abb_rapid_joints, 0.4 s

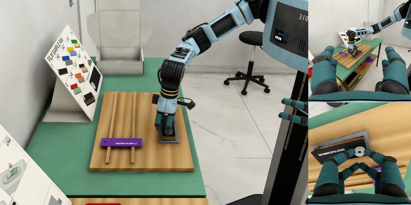R joints 55 17 -63 74 49 -92 -4, 535 -91 63, 7 -5 -100, 62 78 0, 19, tips 18 -17 131, 19 18 130, -19 6 127, -19 -6 127. L joints 5 118 -46 115 26 73 130, 354 279 315, 23 -97 -7, -97 -22 -7, 112, tips 19 66 131, 19 -66 131, -19 -66 131, -19 66 131. Torso joints 803. Base. Camera 1024 788 719, -40 -78 -48, -90 44 3
T_ROB_R: MoveAbsJ [54.6,17.0,-63.5,73.9,48.9,-92.3,-3.8], vmax, fine, tool0;
T_ROB_R: g_MoveTo 18.7;
T_ROB_R: Set_thumb [18.4,-17.2,130.6];
T_ROB_R: Set_index [18.6,17.7,130.4];
T_ROB_R: Set_middle [-18.6,5.9,126.8];
T_ROB_R: Set_ring [-18.6,-6.5,126.6];
T_ROB_L: MoveAbsJ [5.4,117.7,-45.7,115.2,25.8,73.4,129.7], vmax, fine, tool0;
T_ROB_L: g_MoveTo 111.7;
T_ROB_L: Set_thumb [18.6,66.1,131.0];
T_ROB_L: Set_index [18.6,-66.1,131.0];
T_ROB_L: Set_middle [-18.6,-66.1,131.0];
T_ROB_L: Set_ring [-18.6,66.2,131.0];
Set_torso [802.5];
Set_base [0.0,0.0,0.0];

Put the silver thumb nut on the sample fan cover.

T_ROB_R: MoveAbsJ [47.5,12.7,-52.0,74.1,40.3,-102.0,58.3], vmax, fine, tool0;
T_ROB_R: g_MoveTo 3.8;
T_ROB_R: Set_thumb [18.4,-8.3,127.7];
T_ROB_R: Set_index [18.6,1.9,124.2];
T_ROB_R: Set_middle [-18.6,3.5,125.9];
T_ROB_R: Set_ring [-18.6,-3.9,125.8];
T_ROB_L: MoveAbsJ [5.4,117.7,-45.7,115.2,25.8,73.5,129.6], vmax, fine, tool0;
Set_base [-0.1,-0.1,0.0];
